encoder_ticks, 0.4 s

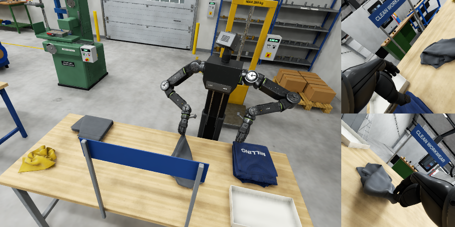R joints 10 49 -58 120 -23 -52 75, 426 -148 160, 34 6 -94, 92 16 35, 0, tips 13 38 102, 17 49 106, 3 47 104, -11 43 102, -23 44 92. L joints 44 76 -71 135 21 -53 68, 438 237 283, 17 -3 -99, -97 17 -17, 59, tips 13 -3 104, 18 -75 105, 3 -75 105, -11 -76 102, -23 -78 91. Torso joints 935. Base. Camera 1526 113 1155, -77 -27 -58, -37 92 7
2157,2605,1387,3410,1789,1456,2898,0,13,38,102,17,49,106,3,47,104,-11,43,102,-23,44,92,2546,2913,1241,3578,2282,1444,2821,59,13,-3,104,18,-75,105,3,-75,105,-11,-76,102,-23,-78,91,935,0,0,2048

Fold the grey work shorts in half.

2073,2627,1378,3421,1721,1458,2942,0,15,53,95,17,35,101,3,44,102,-11,43,102,-23,44,92,2547,2913,1241,3579,2282,1444,2821,59,13,-3,104,18,-75,105,3,-76,105,-11,-76,102,-23,-78,91,934,0,0,2048
